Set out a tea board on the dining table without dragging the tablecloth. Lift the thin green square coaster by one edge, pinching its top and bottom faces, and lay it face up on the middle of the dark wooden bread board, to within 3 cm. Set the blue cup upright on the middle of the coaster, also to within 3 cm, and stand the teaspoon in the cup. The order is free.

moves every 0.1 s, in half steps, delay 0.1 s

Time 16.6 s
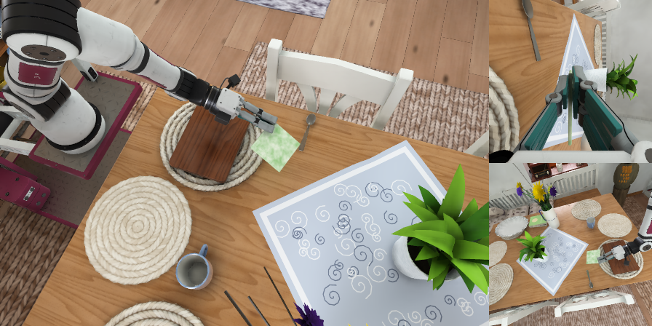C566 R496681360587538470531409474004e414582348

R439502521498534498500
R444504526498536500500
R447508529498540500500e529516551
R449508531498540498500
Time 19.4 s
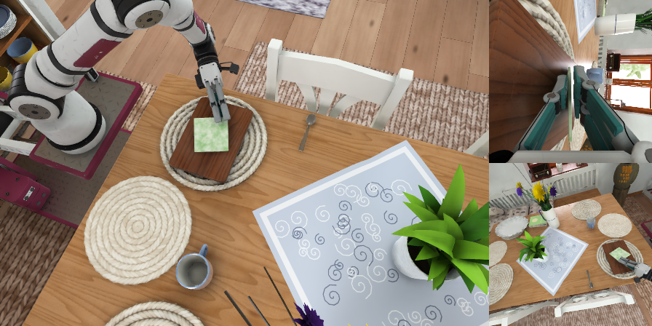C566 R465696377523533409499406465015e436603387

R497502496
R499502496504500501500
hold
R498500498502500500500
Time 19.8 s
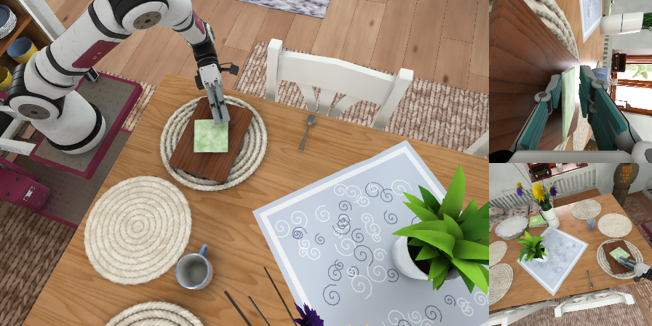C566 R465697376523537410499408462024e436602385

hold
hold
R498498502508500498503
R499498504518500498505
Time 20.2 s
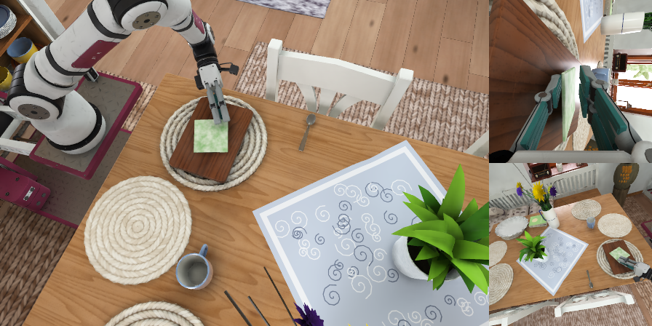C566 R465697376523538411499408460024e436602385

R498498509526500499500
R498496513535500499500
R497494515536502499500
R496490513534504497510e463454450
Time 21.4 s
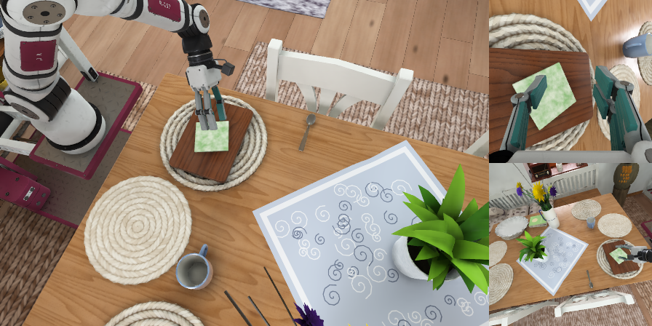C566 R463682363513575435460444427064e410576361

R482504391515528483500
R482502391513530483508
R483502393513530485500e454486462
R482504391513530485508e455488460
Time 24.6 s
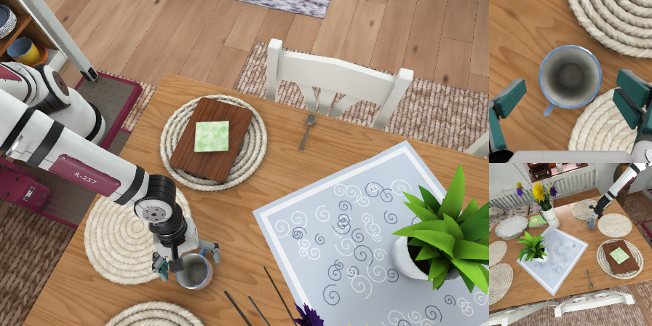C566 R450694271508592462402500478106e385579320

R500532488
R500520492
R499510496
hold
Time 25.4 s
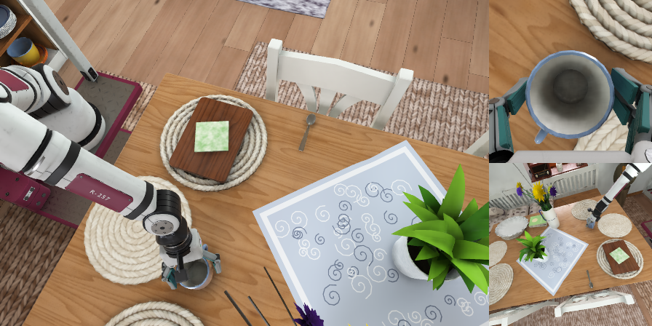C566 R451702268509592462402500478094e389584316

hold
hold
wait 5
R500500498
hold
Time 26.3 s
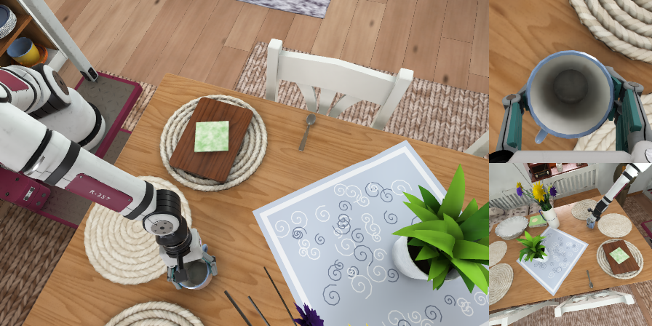C566 R451702268509592462402500478077e389584316

hold
hold
R498488502
R499470506
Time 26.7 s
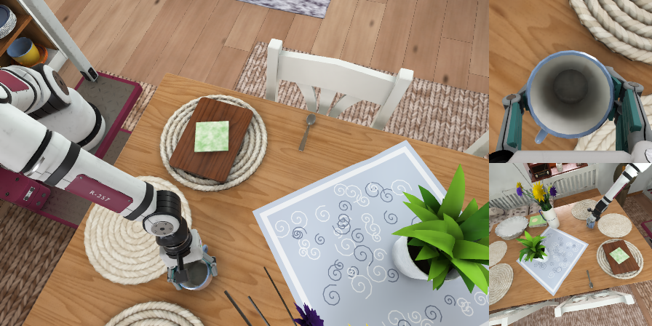C566 R451702268509592462402500478077e389584316

R499448525500498500500
R501434547500494500500
R501432565498492500500
R504442579500492500500
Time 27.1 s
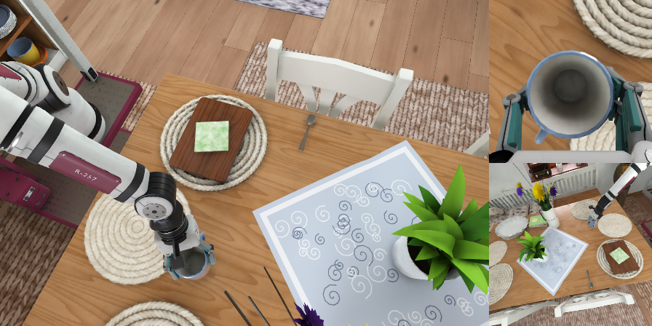C566 R451690275510592462403501475077e384578322

R505462593500490502500
R505484603500490502500
R505496607500488500500
R504498609502488500500e495480544
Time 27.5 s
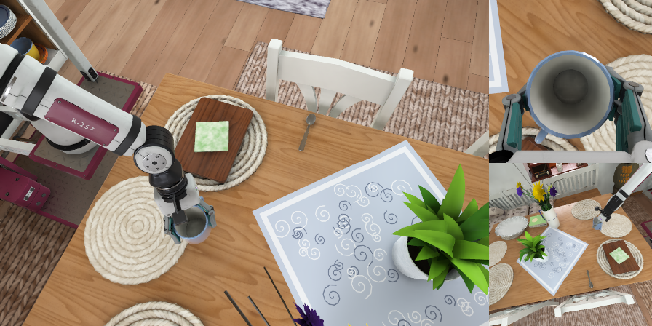C566 R453683295513592462405500468077e381570335

R504500609502490500500e496484540
R505502607500490500500
R506502609500488502500
R503500607502488502500
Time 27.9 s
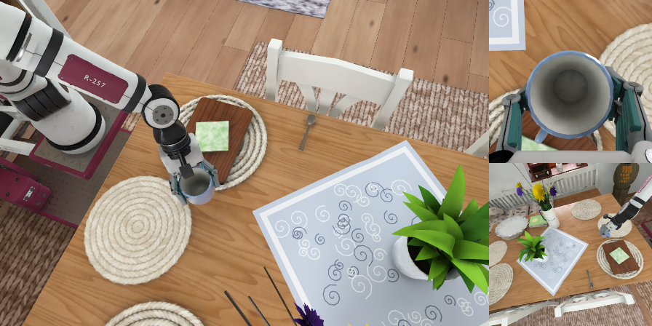C566 R454683319516592463408500460077e382566344

R504502609502490500500
R506502609500490500500
R503504606500490500500
R503508597502490500500
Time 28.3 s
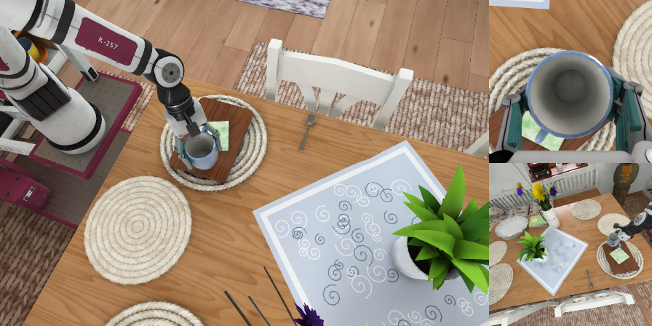C566 R456683343519592465412500453077e384564353

R503518585502490500500
R503526573502492500500
R501524555502494500500
R501520536
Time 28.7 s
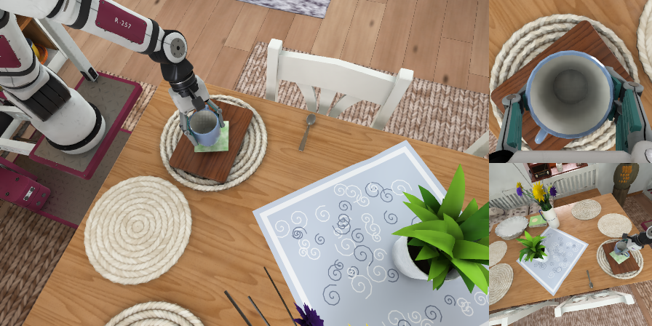C566 R457687361521592467415500447077e390565357

R499510516500498500500
R499504504
hold
hold
R498504500
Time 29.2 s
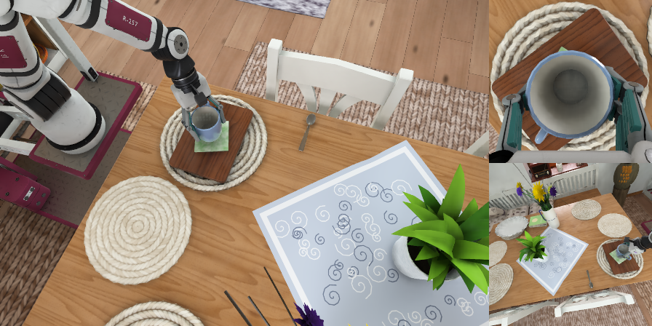C566 R457689365521592467416500446077e393567357

R500510500
R500518500e514510489
R500522500
R500520500
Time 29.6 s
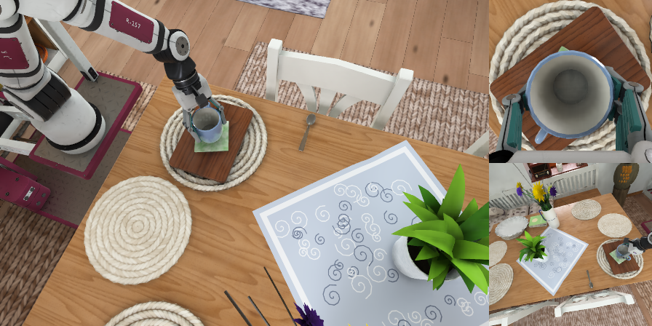C566 R457691365521592467416500446077e396568356

R500514502500500500529
hold
hold
hold
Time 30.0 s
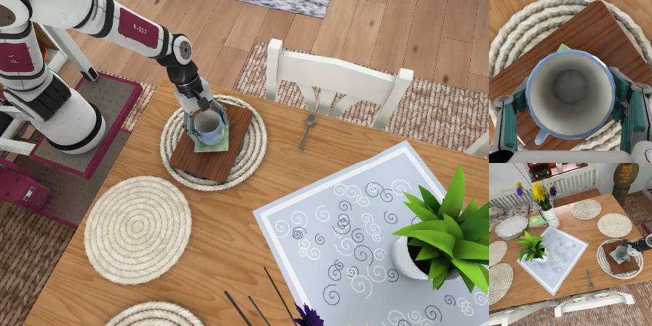C566 R458694365521592467416500446098e399570355

hold
hold
R496484503
R493464507500500500505
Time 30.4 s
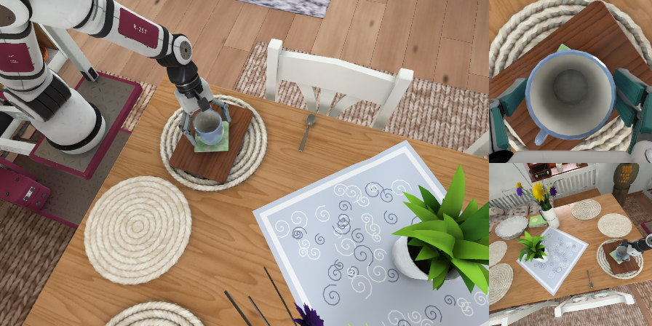C566 R457694365521592467416500446106e399570355

R490444512
R493432514502502500500
R508440511504508501500
R529456504506514501492
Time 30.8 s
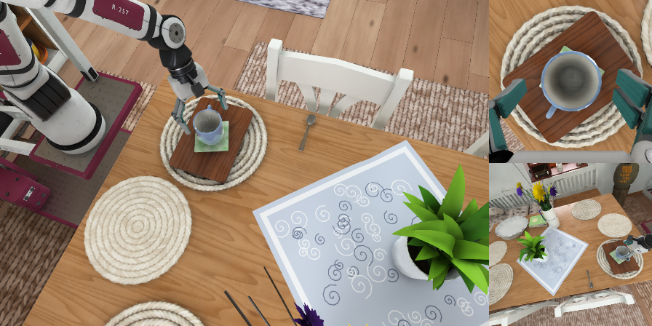C566 R456681367521592467415501447111e388565359

R554478495511524502500
R569492490515532501487
R579500488516534501500
R581498488516534501494
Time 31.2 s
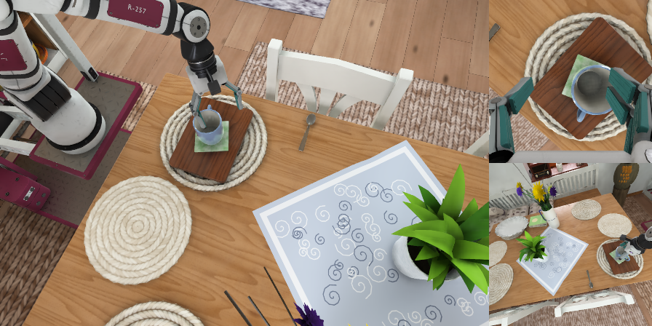C566 R470676366514595472406503465097e393567355

R581498488515534501500
R579500488515532501494
R577508488515532501500
R577516487514532499488
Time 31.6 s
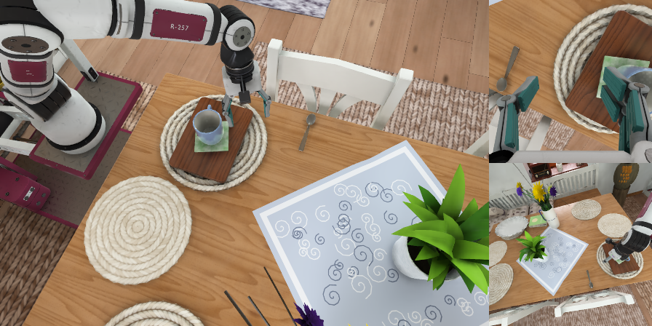C566 R488676363506598481400504491084e408577349

R575526489512528500500e561560479
R573536489512526500485
R569548490512524500500
R569554490510524498485
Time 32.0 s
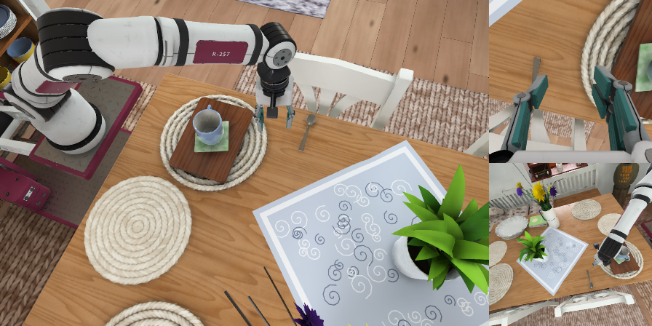C566 R505683361501600490401503513059e422591344

R569558490510524498500
R567554490510522500492
R553546491508518498500
R538534494505512497500
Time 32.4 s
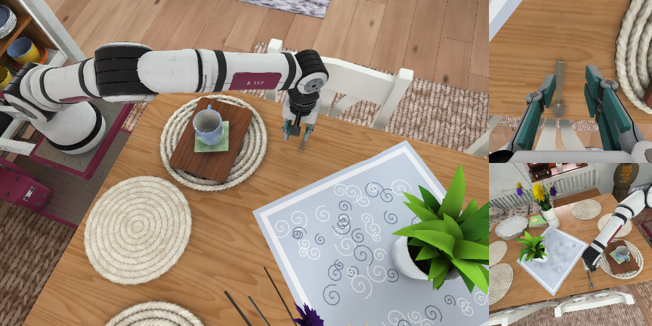C566 R520695358499600498405500531040e436608345

R518516496504506497500
hold
R500498500
hold
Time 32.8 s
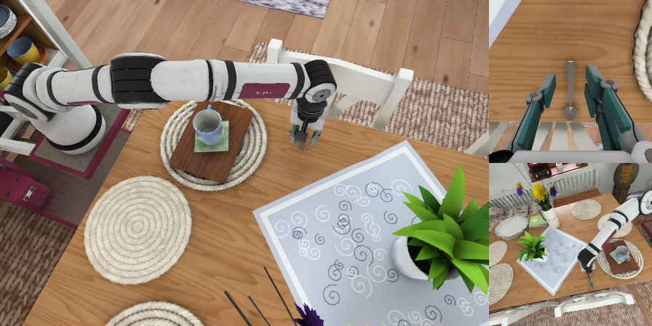C566 R523698358500600500406500535040e439615345

hold
R496516501500500500495
R496534499500502500490
R496544499
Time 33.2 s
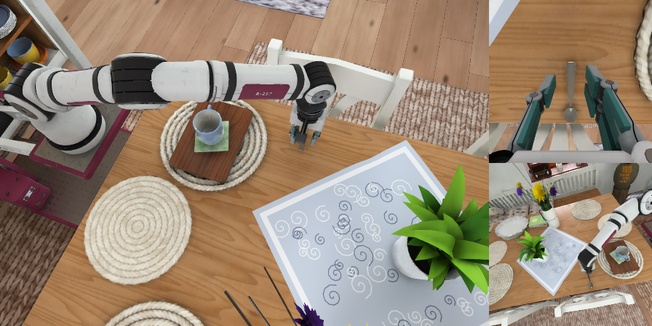C566 R523700358500600500406500535036e440615345

R496542499
R498532498
R498518500
R498508500
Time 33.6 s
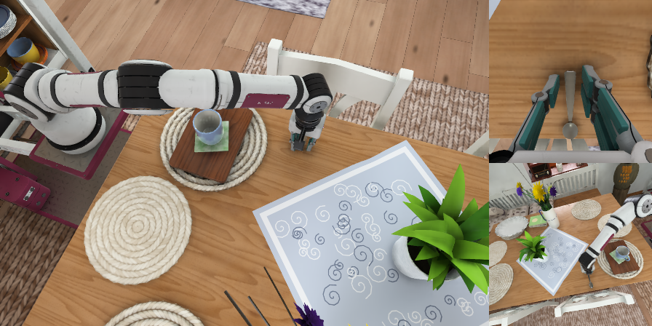C566 R523708358500600500406500535030e441619345

R498506500500500500497
R498506500500500500470
hold
hold
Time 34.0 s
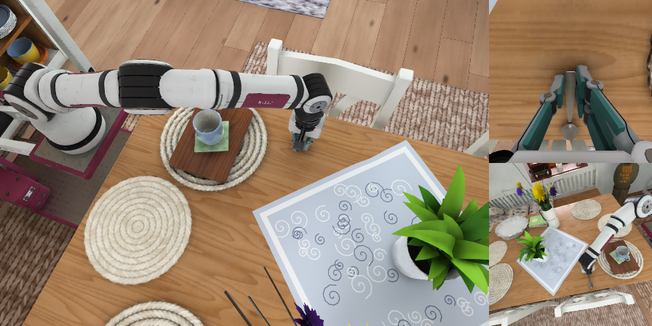C566 R523708358500600500406500535015e441619345

hold
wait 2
R498492498
R498478498
R490454500494498501500
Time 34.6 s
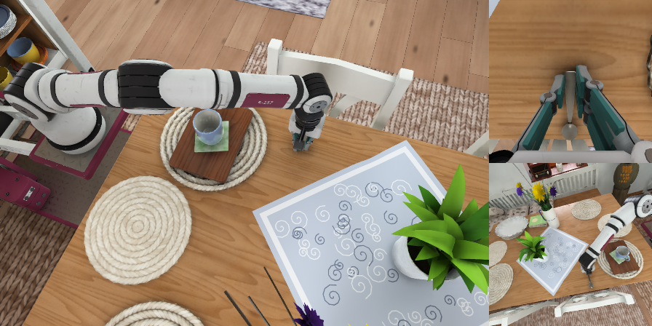C566 R523707358500600500406500535014e441619345

R478436502484496503500
R462424504475494505500
R449418502467494509500e473434536
R441422500465494509500e469434539
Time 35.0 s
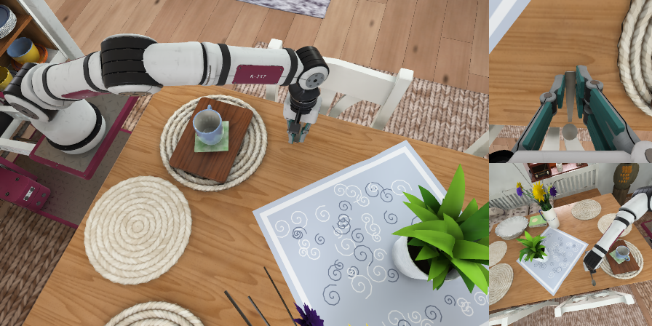C566 R517693358498599486405502532014e437609349

R436430497465494509500
R429434494463492509500
R427438492463492509500
R427440492465494509500
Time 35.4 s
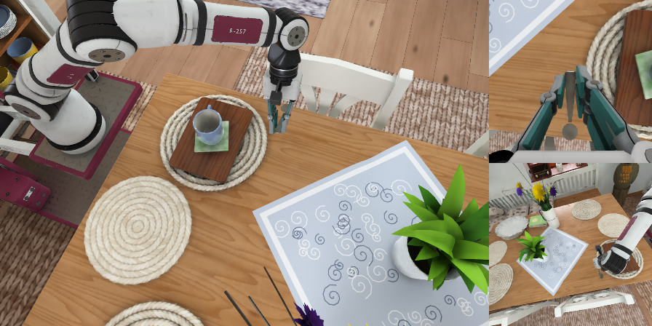C566 R503677357494591460403504525014e429594357

R425440491463494509500
R423440491463494509500
R425440491463494509500
R425440491463494509500
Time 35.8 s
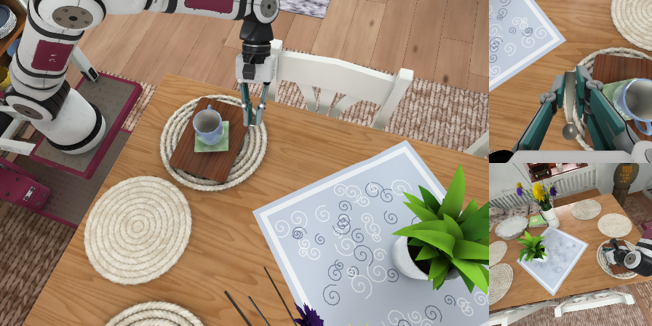C566 R487664355491577437402505519014e419582365

R423440491463494509500
R424446495463494509500
R426456499467494509500
R426478507471496508500
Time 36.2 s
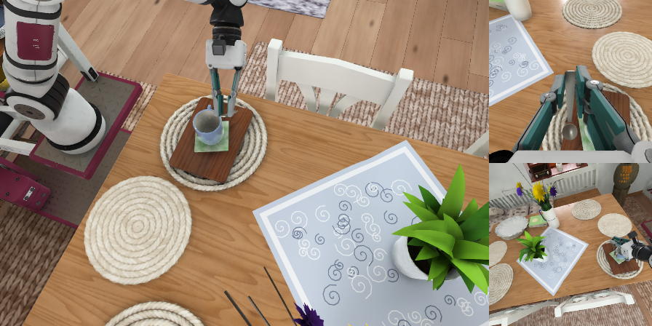C566 R471652354491557418401503513014e409574372

R428500517475498507500e487492515
R442514518481498506500
R460514512488498502500
R477510509494500501500
